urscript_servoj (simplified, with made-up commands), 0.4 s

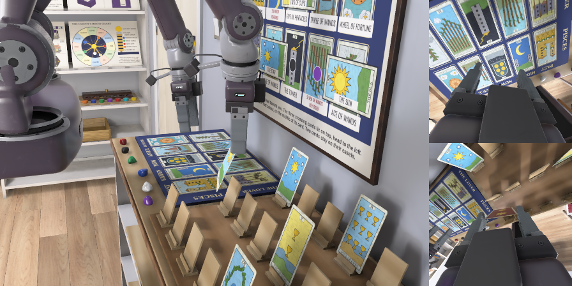R joints 2 10 34 100 16 34 7, 429 -166 208, 8 15 -99, -37 -91 -17, 70. L joints 9 26 33 96 27 24 -65, 444 205 118, 8 -17 -98, -53 -84 10, 79. Torso joints 753. Base. Camera 109 -901 481, 33 88 -34, 94 -34 2
right: servoj([0.0312, 0.1690, 0.5899, 1.7404, 0.2840, 0.5849, 0.1204])
right: rq_move(66)
left: servoj([0.1501, 0.4605, 0.5803, 1.6704, 0.4759, 0.4141, -1.1350])
left: rq_move(41)
set_torso([0.753])
set_base([0.000, 0.000, 0.0000])

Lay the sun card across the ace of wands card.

right: servoj([-0.0103, 0.2075, 0.6131, 1.6995, 0.6867, 0.6891, 0.4525])
right: rq_move(71)
left: servoj([0.0853, 0.3124, 0.6598, 1.6664, 0.8237, 0.5936, -1.9253])
set_torso([0.754])
set_base([0.000, 0.000, 0.0002])
